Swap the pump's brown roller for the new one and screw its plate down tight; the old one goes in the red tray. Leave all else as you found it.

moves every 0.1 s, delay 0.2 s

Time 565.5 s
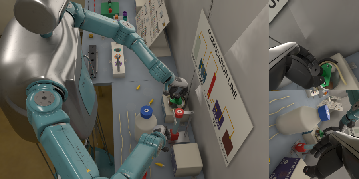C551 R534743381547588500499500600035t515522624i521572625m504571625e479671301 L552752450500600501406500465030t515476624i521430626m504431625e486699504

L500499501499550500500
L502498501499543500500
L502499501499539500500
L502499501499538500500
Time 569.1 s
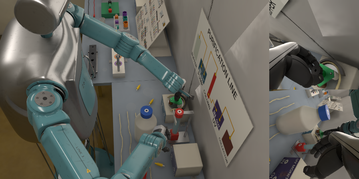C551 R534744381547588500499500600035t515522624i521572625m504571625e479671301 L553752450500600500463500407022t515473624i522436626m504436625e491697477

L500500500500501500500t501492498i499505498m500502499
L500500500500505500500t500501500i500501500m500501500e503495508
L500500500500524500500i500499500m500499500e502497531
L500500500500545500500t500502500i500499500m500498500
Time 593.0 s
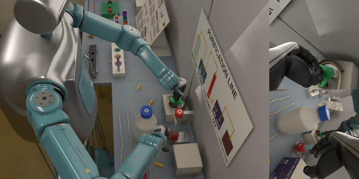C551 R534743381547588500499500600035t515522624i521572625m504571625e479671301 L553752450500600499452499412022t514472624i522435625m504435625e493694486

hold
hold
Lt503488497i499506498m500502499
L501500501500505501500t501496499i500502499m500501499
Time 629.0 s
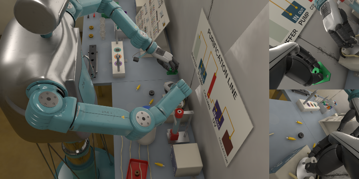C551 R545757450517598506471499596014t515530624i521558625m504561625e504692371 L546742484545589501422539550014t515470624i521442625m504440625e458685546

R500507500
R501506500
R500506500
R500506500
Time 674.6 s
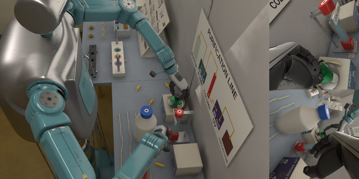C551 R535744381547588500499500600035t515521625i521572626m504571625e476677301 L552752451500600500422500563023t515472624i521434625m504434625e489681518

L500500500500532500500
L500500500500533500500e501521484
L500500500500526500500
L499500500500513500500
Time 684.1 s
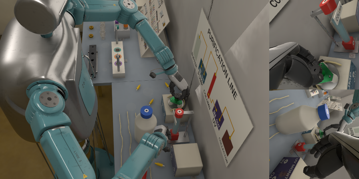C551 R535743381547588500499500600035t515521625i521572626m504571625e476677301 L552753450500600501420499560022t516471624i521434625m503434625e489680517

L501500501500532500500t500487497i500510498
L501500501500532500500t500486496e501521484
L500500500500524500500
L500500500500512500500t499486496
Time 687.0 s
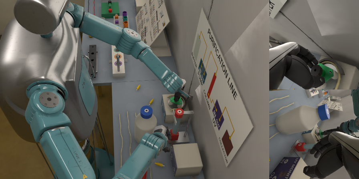C551 R535744381547588500499500600035t515521625i521572626m504571625e476677301 L553753450500600500462500407035t515478624i521428626m504428626e493693479

L500500499t500498500i500502500m500502500
Lt500494500i500506500m500505500
Lm500505500
L500500500500501500500t500495500i500506500m500506500
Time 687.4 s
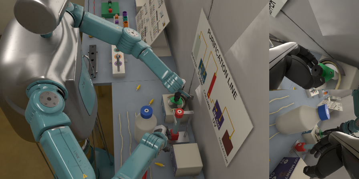C551 R534744381547588500499500600035t515521625i521572626m504571625e476677301 L553752450500600500463500407035t515478624i521428626m504428625e493693479

Lt500499500i500501500m500506500
L500500500500501500500t500501500m500506500
L500500500500503500500t500495499i500505499m500501499
L500500499500520500500t501488497i499509498m500502498
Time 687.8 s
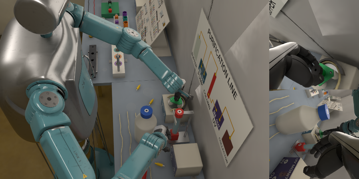C551 R534744381547588500499500600035t515521625i521572626m504571625e476677301 L553752450500600500462500407025t515474625i521433626m504434626e493693479

L500501499500541500500t501487497
L499500500500553500500m501504498e496497556
L499500500500557501500t501488497i500509498m501505499
L499500500500557501500t500486496i500510497m501505498
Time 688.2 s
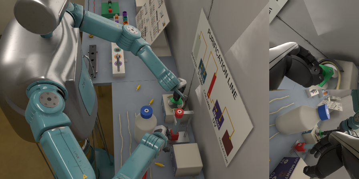C551 R534744381547588500499500600035t515521625i521572626m504571625e476677301 L553752450500600500437500422023t515472624i521434626m504434625e493694488

L499500500500557500500t500485496i500511497m500506498e491485546
L499501500499556500500t500484496
L499501500499555501500
L499501500499548501500e501476516
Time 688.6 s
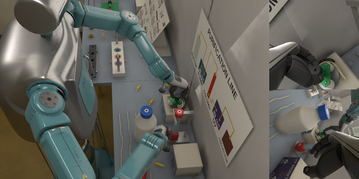C551 R535744381547588500499500600035t515521625i521572626m504571625e476677301 L553753450500600501402500482023t516472624i521434626m504434625e490689509

L499500501499539500500
L500500501500533500500
L500500501500532500500
L501500501500532500500t503485496
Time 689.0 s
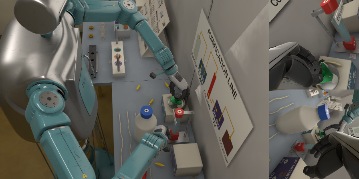C551 R535743381547588500499500600035t515521625i521572626m504571625e476677301 L552753450500600500419500558022t514471624i522434626m504434625e489680518

L501500500500532500500
L501500500500532500500e501520484
L500500500500525500500
L500500500500513500500
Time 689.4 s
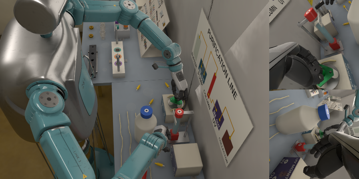C551 R534744381547588500499500600035t515521625i521572626m504571625e476677301 L552753451500600501452499588022t516472624i522434626m504435625e490681515

Lt500487496i499510497m501505498
Lt500489497i499508498m501504499
hold
Lt500491498i499506498m500503499
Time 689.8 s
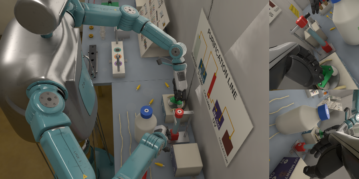C551 R535743381547588500499500600035t515521625i521572626m504571625e476677301 L552753451500600500473500596022t516472624i522434626m504435625e491685511

Lt500497499i500502499m500501499
L500500500500497500500t500501500i500499500m500499500
L500500500500486500500t500501500i500499500m500499500
L500500500500473500500t500501500i500498500m500498500
L499500500500467500500t500502500i500497500m500497500e494493517
L499500499500466500500t500505500i500495500m500495500
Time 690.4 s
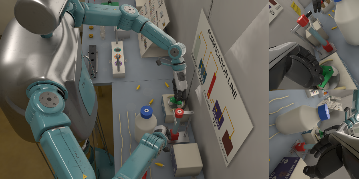C551 R534744381547588500499500600035t515521625i521572626m504571625e476677301 L552753451500600501465499594026t516474625i522433626m504434625e490685512

L500500499500466500500t500504500i500495500
L500500499499466500500i500497500
L500501500499462500500
L501500500500454499500i499501500
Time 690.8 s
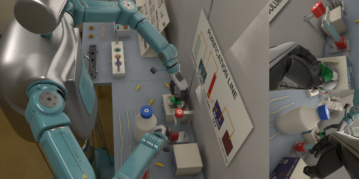C551 R534743381547588500499500600035t515521625i521572626m504571625e476677301 L552753450499600501431499572032t516477624i522429626m504430625e489682517

L502499499500447499500t499500500
L502499499500444499500
L501500499500443500500e509516456
L501500500501442500500
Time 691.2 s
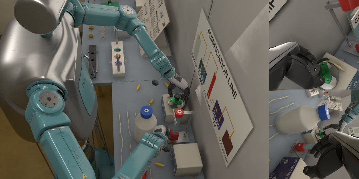C551 R534743381547588500499500600035t515521625i521572626m504571625e476677301 L552753450499600500401499511035t516478624i521428626m504428626e488689513

L501500500501441500500
L500501500501441501500e506504439
L499501499501449501500e506494444
L498500499501470500500
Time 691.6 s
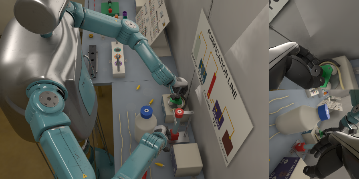C551 R534743381547588500499500600035t515521625i521572626m504571625e476677301 L553752450500600499418500443035t515478624i521428626m504428626e491695494

L499500500500489500500
hold
hold
Lt500498500i500502500m500502500
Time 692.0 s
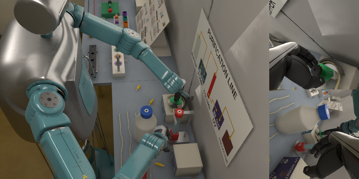C551 R534744381547588500499500600035t515521625i521572626m504571625e476677301 L553753450500600500463500407035t515478624i521428626m504428626e493693479

L500500499501501500500t500495500i500506500m500506500e502495501
Lt500495500e503493501
L500499501500501500500t500495500i500506500m500506500
Lt500495500i500501500m500506500
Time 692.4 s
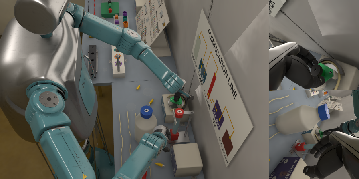C551 R534744381547588500499500600035t515521625i521572626m504571625e476677301 L553753450500600500463500407031t515477624i521430626m504430626e493693479

L500500500500505500500t500501500m500506500
L500500499500524500500t500495499i500505499m500502499
L499501499500544500500t501488496i500511497m500503497
L499501500500554500500t501481495i500514496m500505497
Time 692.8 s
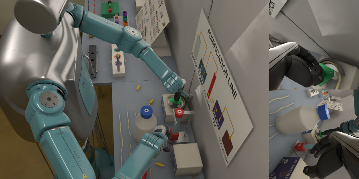C551 R534744381547588500499500600035t515521625i521572626m504571625e476677301 L553752450500600500460500408025t515474625i521432626m504435626e494692480

L499500500500556500500t501480494i499514495m501506497
L499500500500556501500i499514496e491488551
L499500500499553501500t501482494
L499499500499534500500
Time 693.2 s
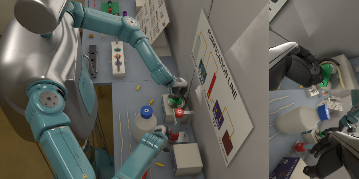C551 R534744381547588500499500600035t515521625i521572626m504571625e476677301 L553753450500600501410501456022t516472624i521434625m504436625e492691501

Lm500507498
hold
hold
hold
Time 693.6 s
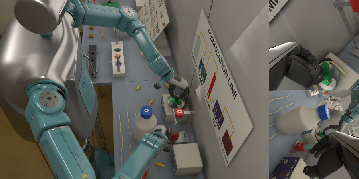C551 R535744381547588500499500600035t515521625i521572626m504571625e476677301 L552753450500600501400500505022t516471624i521434626m504435625e489688512

L500500500500518500500
L500500500500535501500t500488497i499511497m501505498e498485516
L499500500500543501500
L498500500500543501500t500487497e505476507
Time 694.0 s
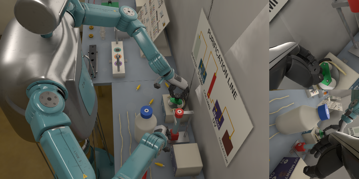C551 R535744381547588500499500600035t515521625i521572626m504571625e476677301 L552753450500600500401500513021t516471624i521434626m504436625e489687514

L499500500500539500500t500485496i499512496
L500500501500534500500t501483495i499514496m500507497
L500500501500532500500
L500500501500533500500t500487496i500510497m500504498
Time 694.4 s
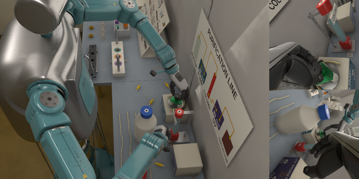C551 R535744381547588500499500600035t515521625i521572626m504571625e476677301 L552753450500600501426499567022t515472624i521434626m504435625e490679517

L499499500500534500500m501503499
L499499500499526500500t497488497
Li499511497m501504499
hold
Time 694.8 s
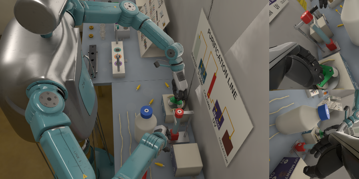C551 R534744381547588500499500600035t515521625i521572626m504571625e476677301 L552753451500600501458499591022t517472624i521434626m503436625e491683513

Lt499486496i499511497
Lt500483495i499512496m500505498
Lt500489497i500508498m500504499
Lt500497500i500502500m500501500
L500500500501496500500t500501500i500499500m500499500
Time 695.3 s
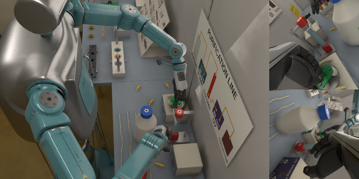C551 R535744381547588500499500600035t515521625i521572626m504571625e476677301 L552753451500600500473500596022t515472624i521435625m504436625e491684511

L500500500501484500500t500502500i500499500m500498500
L500500500500474499500t500502500i500498500m500497500
L499500500500469499500t500502500i500497500m500497500
L499500500499468500500t500504500i500495500m500494500e499488510
L499500499499469501500
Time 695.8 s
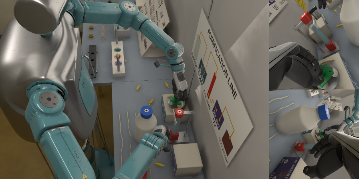C551 R534744381547588500499500600035t515521625i521572626m504571625e476677301 L552753451500600501454499589027t515475624i521432626m504433626e490681515

L500500499499469501500
L500500499500467500500
L501500500500460500500i500500499
L502499499500451499500
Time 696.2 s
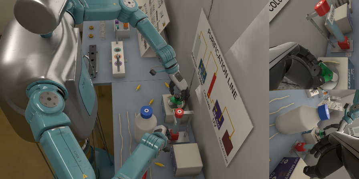C551 R534744381547588500499500600035t515521625i521572626m504571625e476677301 L552753450499600500421499561035t515478624i521428626m504428626e490679517

L502499499500445499500e506519472
L502500499500442499500
L501500500500442500500
L500500500501442500500e509511447
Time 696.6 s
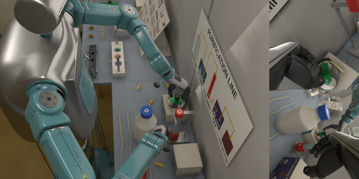C551 R534744381547588500499500600035t515521625i521572626m504571625e476677301 L552753450500600500400500499036t515479624i521428625m504428626e490686511

L500500500501442500500
L500500499501443501500e504500439
L499501500500460501500
hold
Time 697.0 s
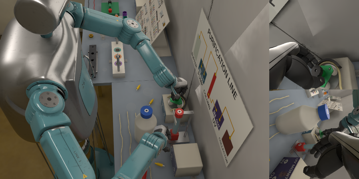C551 R534743381547588500499500600035t515521625i521572626m504571625e476677301 L553752450501600500433500426036t515479624i521428625m504428626e494691491

L499501501
hold
hold
Lt500495500i500503501m501505500
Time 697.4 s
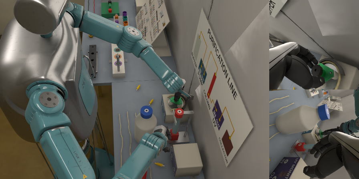C551 R534744381547588500499500600035t515521625i521572626m504571625e476677301 L553752450500600500463500407036t515479624i521428625m504428626e494691479

Lm501506500
L500500500t500495500i500504500m500506499
L500500500501501500500t500495500i500506500m500506500
Lt500496500i500506500m500506500
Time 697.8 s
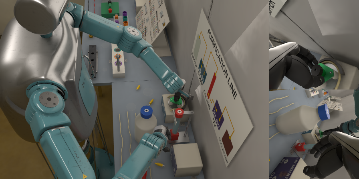C551 R534744381547588500499500600035t515521625i521572626m504571625e476677301 L553753450500600500463500407030t515476624i521429626m504431626e494691479

L500500500500505500500t500501500i500505500m500501500
L500500500499523500500t500495499i499503499m500501499e501498527
L500500499500543500500t501487496i499507497m500503497
L499500499500554500500t501480494i499511496m500506497
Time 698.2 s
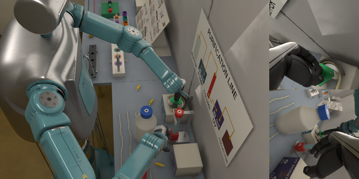C551 R534744381547588500499500600035t515521625i521572626m504571625e476677301 L553752450500600501460501408024t515474625i522434626m504435626e494691480

L499500500500557500500t500480494i500512496m500507498e494489555
L499500500499557500500i500513496
L500499500499552500500m501506498
L500499500500533500500t496482494
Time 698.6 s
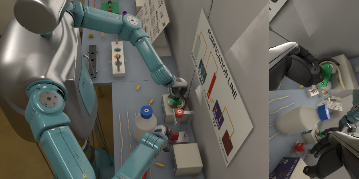C551 R534744381547588500499500600035t515521625i521572626m504571625e476677301 L553753450500600501415500447022t517471624i521433625m504435625e493688501

L500499499500514500500i499513496
Lt493483494
hold
Lt492483494i500514496
